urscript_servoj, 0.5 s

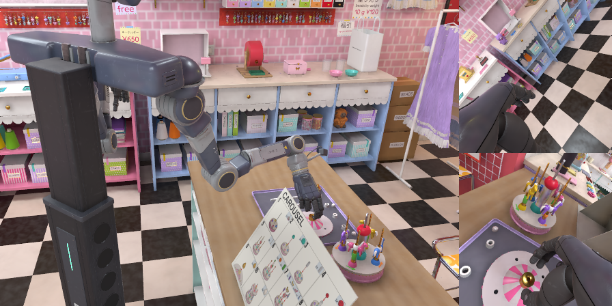R joints 16 32 10 59 -43 -95 111, 451 -490 66, 12 -12 -99, -69 -72 0, 42, tips 15 19 124, 23 75 126, 6 75 126, -10 40 66, -21 39 60. L joints 21 27 11 122 1 -112 -9, 411 369 289, 0 0 -100, -92 -39 1, 96, tips 15 12 123, 21 -106 124, 4 -106 125, -13 -107 122, -28 -104 102. Torso joints 687. Base. Camera -703 -842 858, 77 47 -44, 53 -85 3
servoj([0.2832, 0.5631, 0.1685, 1.0304, -0.7539, -1.6514, 1.9326]) # right
rq_move(144) # right
set_thumb([0.015, 0.019, 0.124]) # right
set_index([0.023, 0.075, 0.126]) # right
set_middle([0.006, 0.075, 0.126]) # right
set_ring([-0.010, 0.040, 0.066]) # right
set_little([-0.021, 0.039, 0.060]) # right
servoj([0.3661, 0.4669, 0.1927, 2.1365, 0.0154, -1.9611, -0.1519]) # left
rq_move(0) # left
set_thumb([0.015, 0.012, 0.123]) # left
set_index([0.021, -0.106, 0.124]) # left
set_middle([0.004, -0.106, 0.125]) # left
set_ring([-0.013, -0.107, 0.122]) # left
set_little([-0.028, -0.104, 0.102]) # left
set_torso([0.687])
set_base([0.000, 0.000, 0.0000])

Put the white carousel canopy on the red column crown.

servoj([0.2866, 0.5603, 0.1713, 0.9700, -0.7525, -1.6019, 1.9721]) # right
rq_move(143) # right
set_thumb([0.015, 0.018, 0.125]) # right
set_base([0.000, 0.000, -0.0004])
